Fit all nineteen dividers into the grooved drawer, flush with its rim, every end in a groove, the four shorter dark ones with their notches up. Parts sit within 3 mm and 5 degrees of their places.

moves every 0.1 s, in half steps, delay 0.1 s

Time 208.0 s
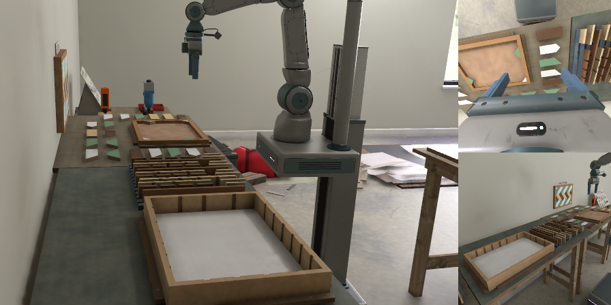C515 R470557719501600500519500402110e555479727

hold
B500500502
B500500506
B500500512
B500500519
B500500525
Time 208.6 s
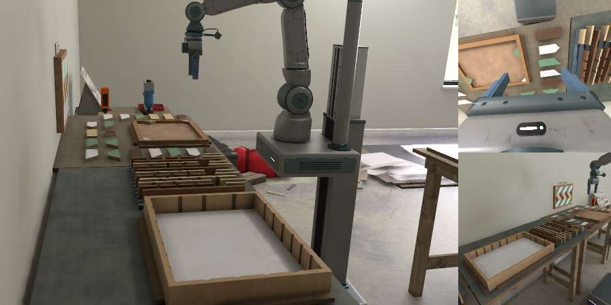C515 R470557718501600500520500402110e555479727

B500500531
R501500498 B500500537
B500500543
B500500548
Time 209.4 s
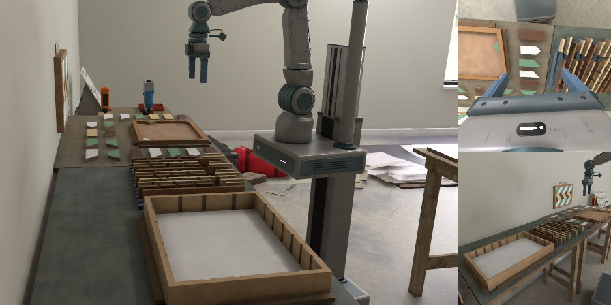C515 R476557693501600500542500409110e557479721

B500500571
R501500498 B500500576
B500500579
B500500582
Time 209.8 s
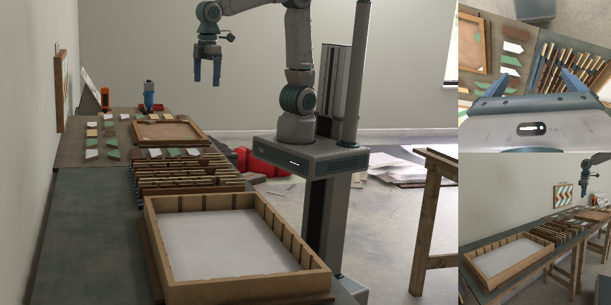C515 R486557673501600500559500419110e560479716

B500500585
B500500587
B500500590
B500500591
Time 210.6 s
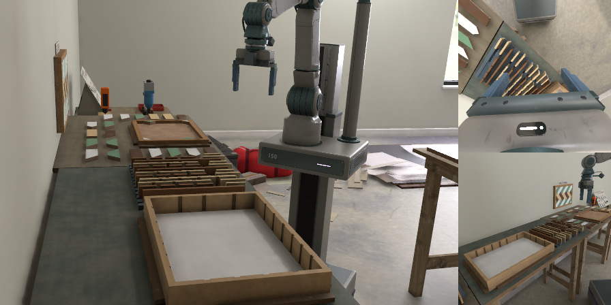C515 R526557634500600501590500456110e570479707

B500500593
B500500592
B500500590
B500500588
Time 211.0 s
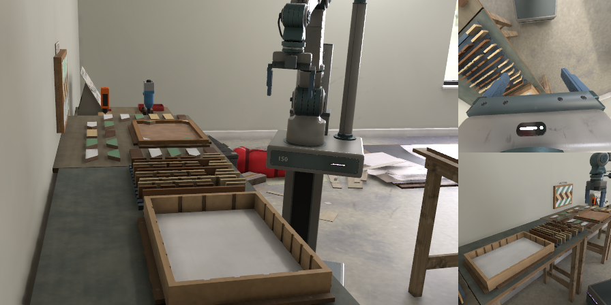C515 R552557623500600501598500481110e576479705

B500500586
B500500583
B500500580
B500500577
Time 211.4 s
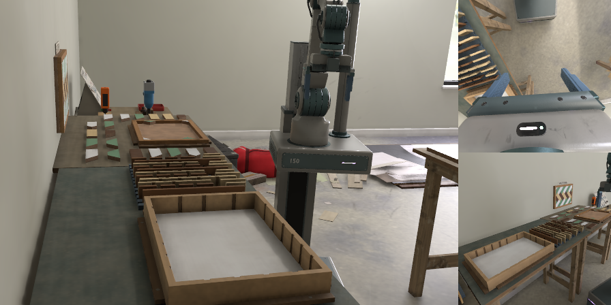C515 R579557619500600501600500505110e583479704

B500500573
B500500569
B500500564
R498500499 B500500559
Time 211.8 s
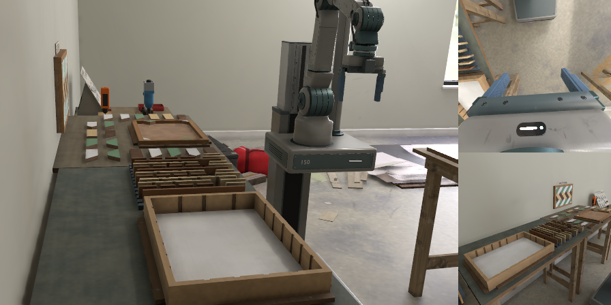C515 R603557621500600501597500526110e588479705

B500500554
B500500548
B500500543
B500500537
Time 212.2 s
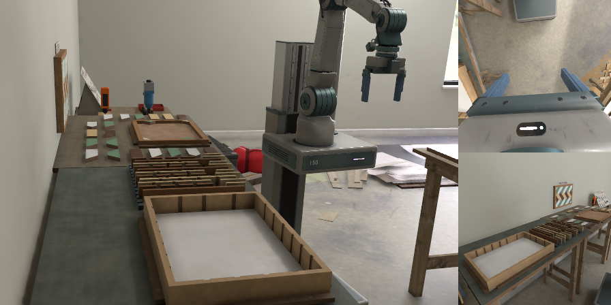C515 R620557625500600501591500541110e592479706

B500500532
B500500526
R498500499 B500500520
B500500514
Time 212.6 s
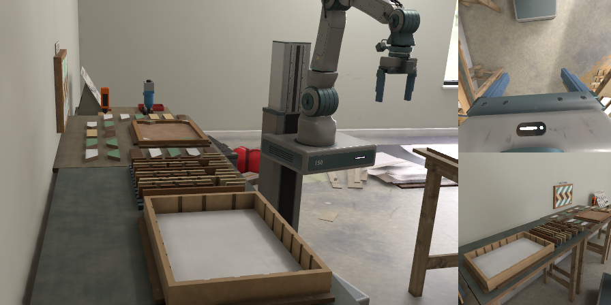C515 R629557629500600501587500549110e595479707

B500500507
B502500500
B508500492
B517500482
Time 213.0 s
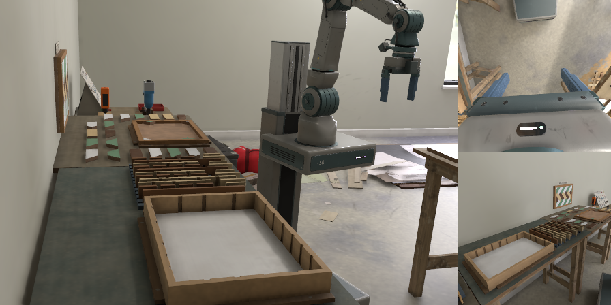C515 R632557630500600500586500551110e595479707

B528499471
R499500497 B537499462
R498500496 B546498455
B553498450
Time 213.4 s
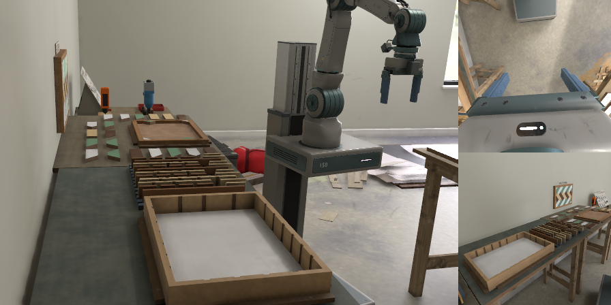C515 R630557618500600500589500545110e598479698

B559497442
B564496438
B569496432
B572495431
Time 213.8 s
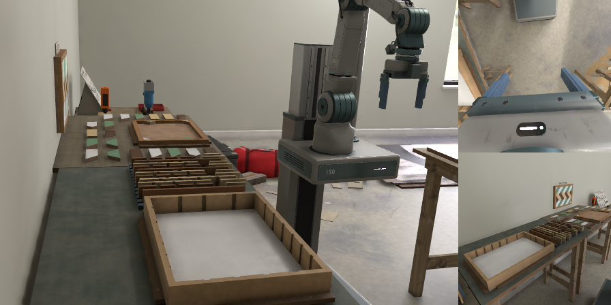C515 R621557591500600500595500531110e603479675

B574495429
B575495428
B574495431
B571495432
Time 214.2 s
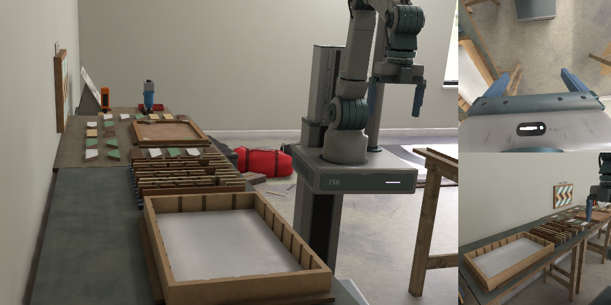C515 R605557559500600501599500511110e604479645

B567496436
B563496442
B557497446
B550497451
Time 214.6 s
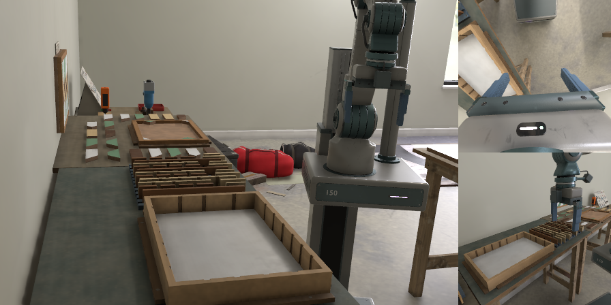C515 R585557533500600501600500492110e600479617

B542498461
B534498469
B524499479
B514499487
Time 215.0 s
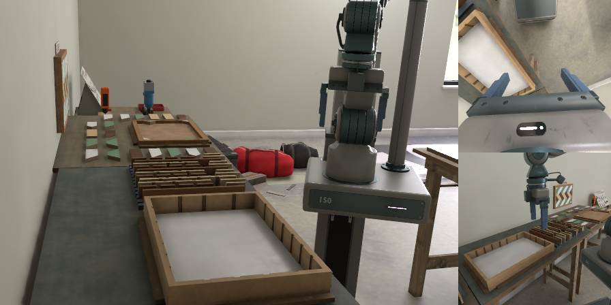C515 R569557518500600501598500480110e594479599

R503498502
hold
R502500501
hold
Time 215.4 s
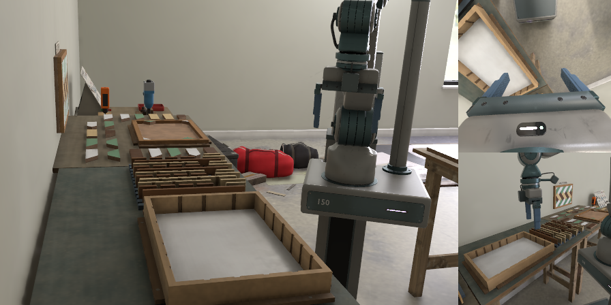C515 R567557515500600501598500478110e593479596

hold
hold
hold
hold
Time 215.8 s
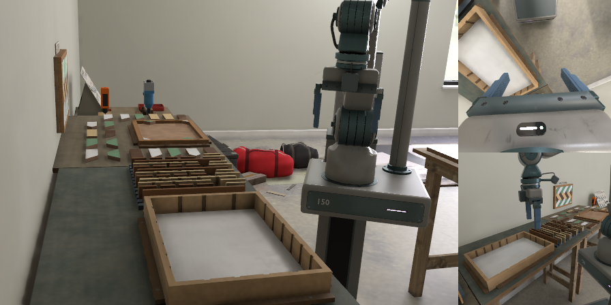C515 R566557515500600501598500478110e593479596

hold
R485500514500504500460 B500500500
R466500531500508500460
R443500555500516500460
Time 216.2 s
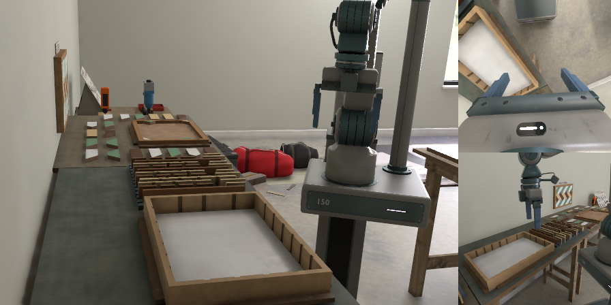C515 R565557516500600501597500477109e593479597

R427500571500520500460
R415498581500522500460
R411500583500524500484
R411500583502524501500
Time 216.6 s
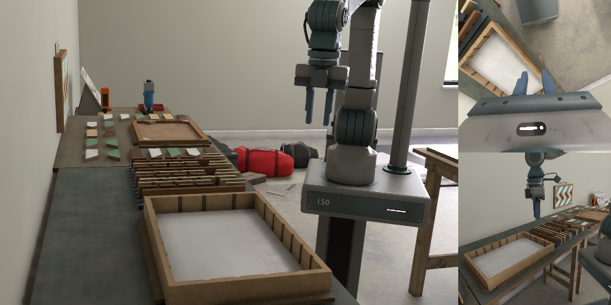C515 R551557529500600500594500465029e593478604

R411500583502524501500
R411498583502522501500
R413500584500524500500
R413500584500524500500
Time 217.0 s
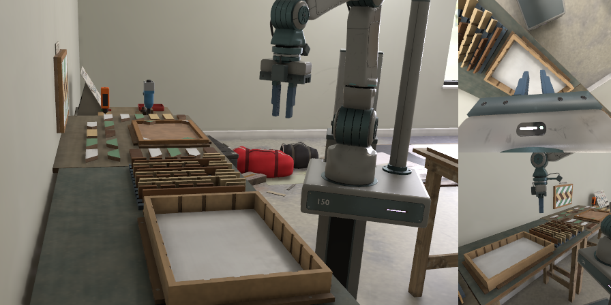C515 R533557545501600500587500450023e592478607

R411500583501524503500
R411500583501524503500
R411502583502524501500
R413500584500522500500
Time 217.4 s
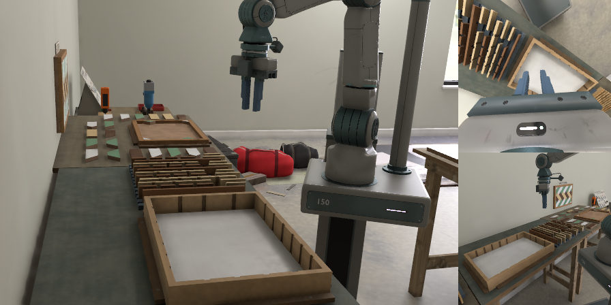C515 R515557562500600500577500436023e589478605

R413500584500522500500
R413502584502524501500
R415510581502524501500
R423538571502524501500
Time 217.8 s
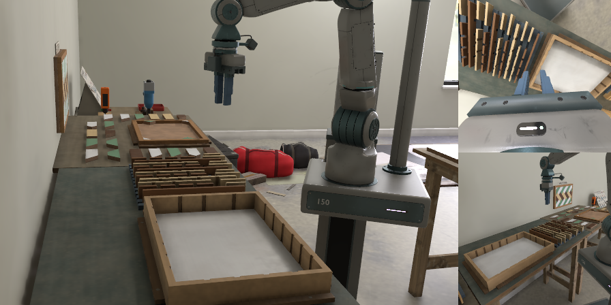C515 R498557579501600500565500424023e581480598

R434566564501524503500
R446592550499522502500
R458604538500522500500
R470612529500524500500
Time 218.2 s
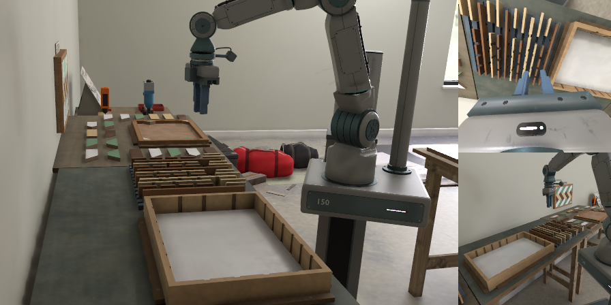C515 R483569592500600500552500415023e567484590

R476616521502524501500
R484618516501524503500
R488616509499522502500
R494604506499520502500
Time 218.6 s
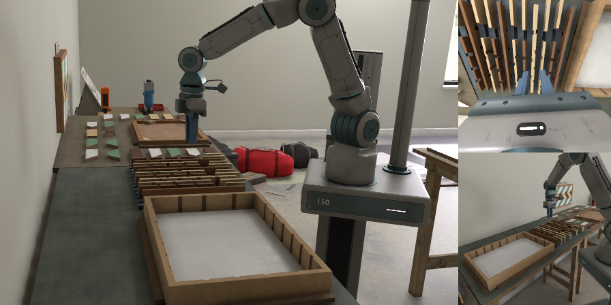C515 R478592597501600500537500407023e554491584

R496586502500516500500
R499562502500510500500
R500540500
R502518501501502503500
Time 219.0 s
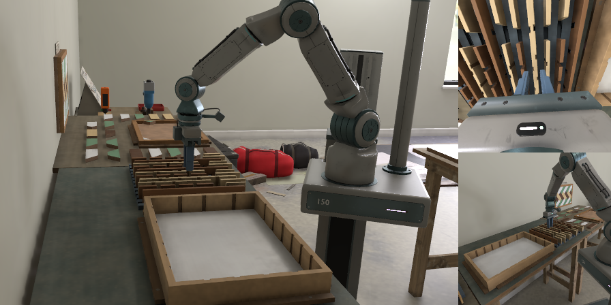C515 R477611598501600500526500403023e544498581

hold
hold
hold
hold
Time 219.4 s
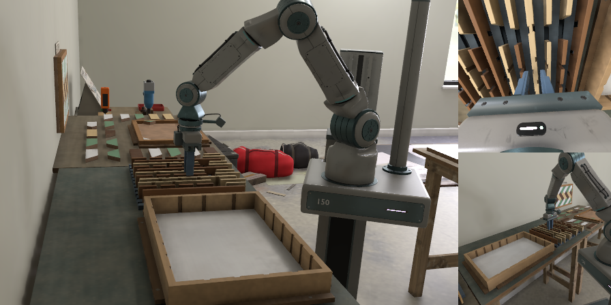C515 R477613598500600500525500403023e543499581

R499512497
R500526496498500499500
R500536496
R500534500
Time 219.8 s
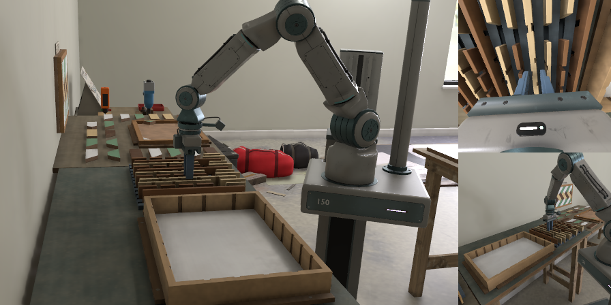C515 R477616597500600500525500403023e542500581

R500530500e483516490
R500524500
R500514500
hold
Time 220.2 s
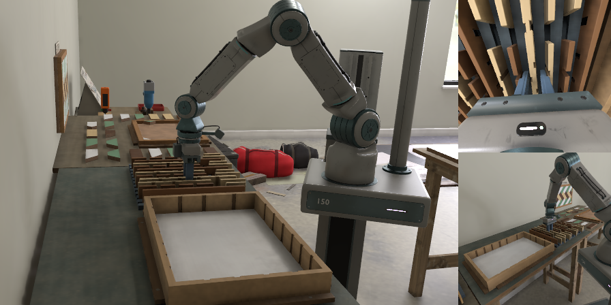C515 R477622597500600500525500403023e539503579

R502500501
R501500498500500500477
hold
R500500500
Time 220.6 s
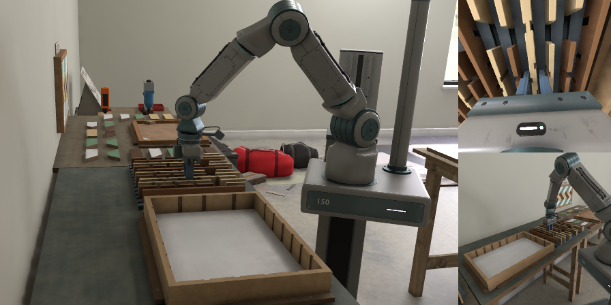C515 R477622597500600500525500403012e538503579

hold
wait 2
R500480500
R500456500
R502428497
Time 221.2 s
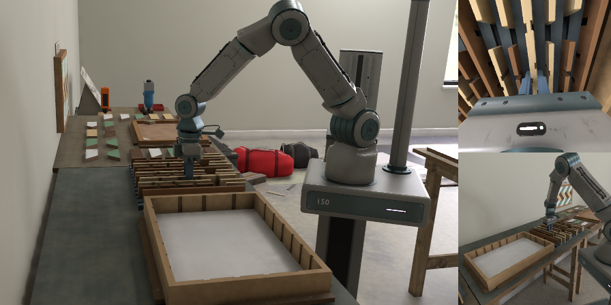C515 R477620597500600500525500403012e539503579

R504414489
R512422454
R523444419
R531470393
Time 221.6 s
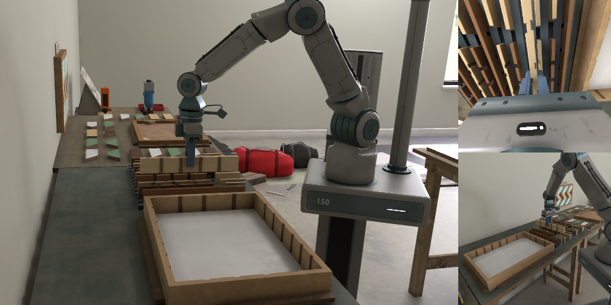C515 R479605592500600499525499403012e548496580

R530484386502500501500
R531494384
R532498383499500502500
R534500384
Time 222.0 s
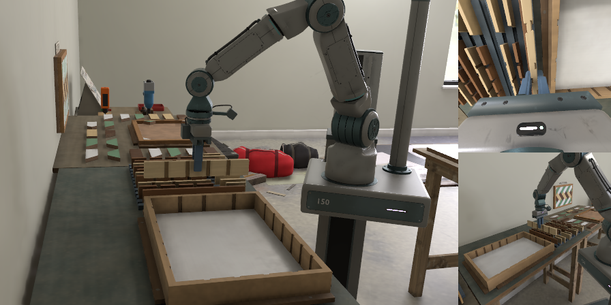C515 R485602569500600501525501403012e557493573

R534500384
R534500384
R532500383e528516454
R532500383499500502500e528518451
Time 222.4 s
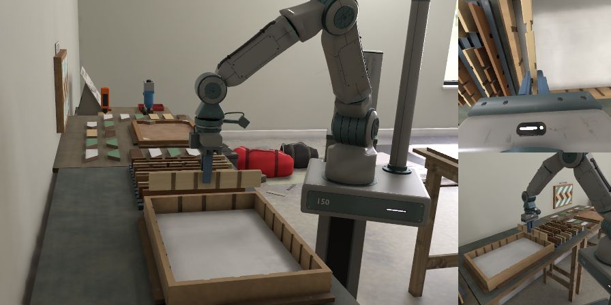C515 R492602545499600500525501403012e564494565

R532500383e527520453
R533502385
R534508388
R530514399
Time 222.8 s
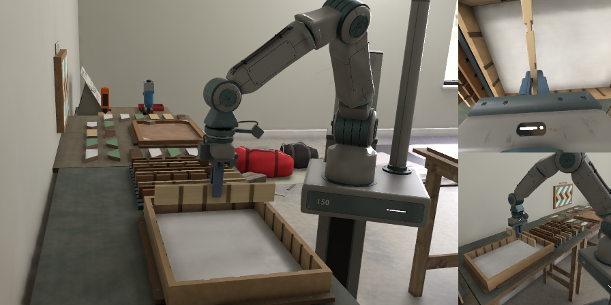C515 R499602522498600500525501403012e569499555

R523520419
R513524450499498502500
R506524478
R502516497
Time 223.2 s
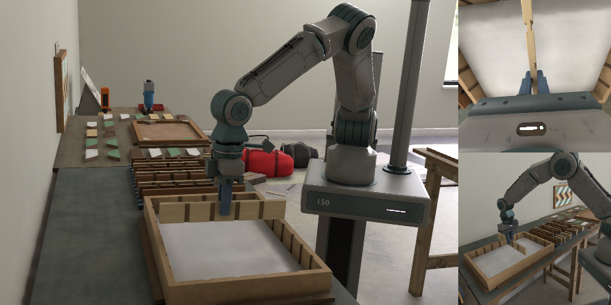C515 R503607507498600500526501403012e570504547

hold
hold
R500498500
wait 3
R500506500
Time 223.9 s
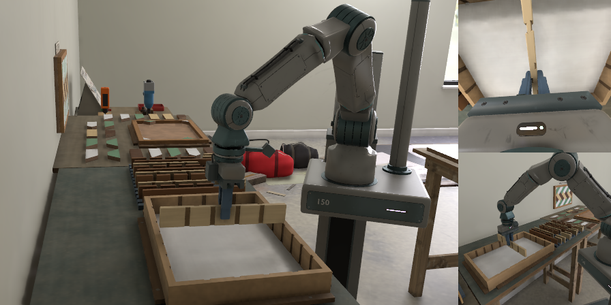C515 R504608507497600500526501403012e570505547

R497512501499502497500
R497518501
R499516502500500500500
R503512502
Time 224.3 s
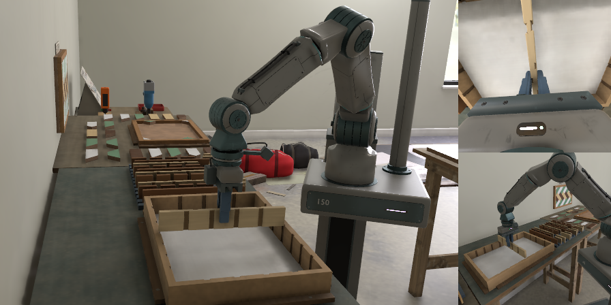C515 R503611507499600500525500403012e569506546

R504506500500500500500
R500506500499500497500
R500508500500500496500
R498514499
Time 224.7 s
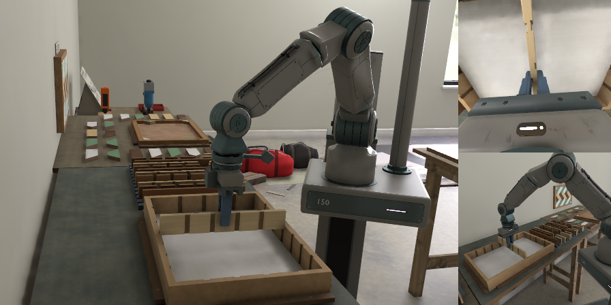C515 R504612507499600500525500403012e569507545

R500520500
R500526500
R500528500
R500528500
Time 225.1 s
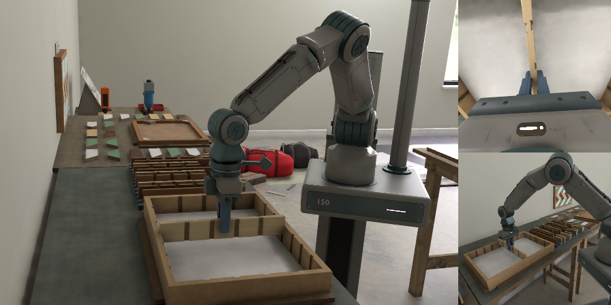C515 R504617507500600500525500403012e567509544

R500524500
R500516500
R499510502
hold
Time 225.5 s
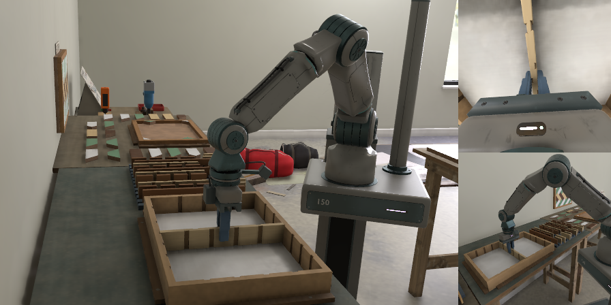C515 R504621507500600500525500403012e566511543

R500500500
hold
hold
R500500500500500500510
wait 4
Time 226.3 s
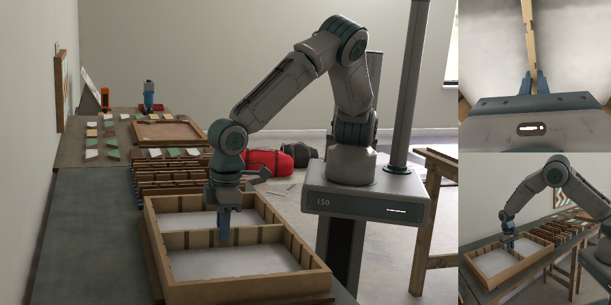C515 R503621507500600500525500403012e566511542

hold
R500492500
R500474500
R494452510
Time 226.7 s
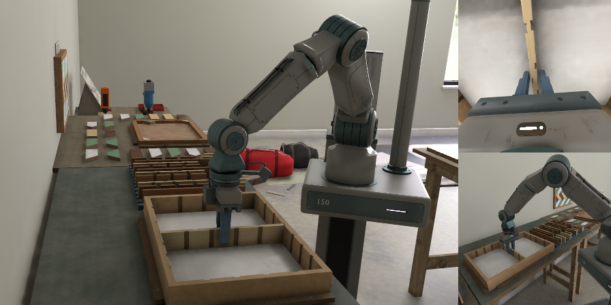C515 R504621507500600500525500403022e566511543

R487436527
R473440551
R461456577
R451476594
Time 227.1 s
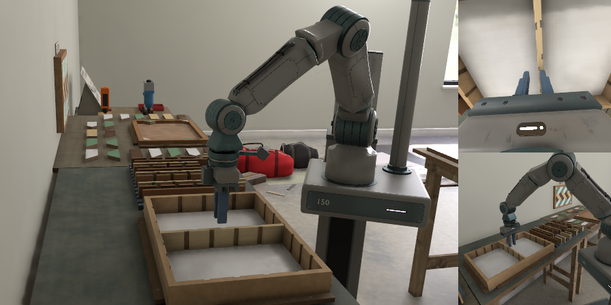C515 R501610512500600500525500403022e567505548

R450488600e474486534
R447494601
R447498601
R447500601
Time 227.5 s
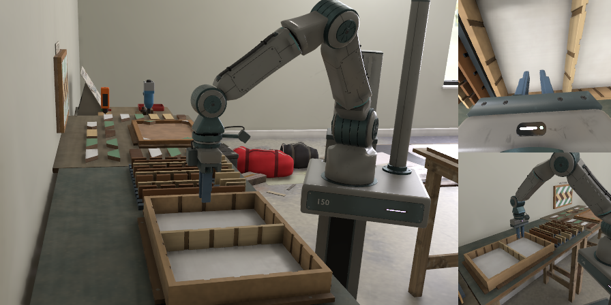C515 R491607532500600500525500403022e561502556

R449500602
R449500602
R449500602
R448504599
